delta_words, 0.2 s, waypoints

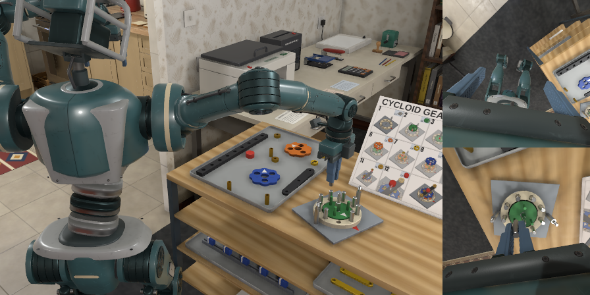R 301 641 1018, 0 100 0, 69 0 72, 11. L -375 409 1346, 0 100 0, 100 0 -2, 110. Base. Camera 780, -1 47 88, 100 1 0

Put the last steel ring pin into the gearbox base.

R right 17 down 38 near 55 tipnear 1 cw 1 close 11 L right 0 tipaway 0 B500500500
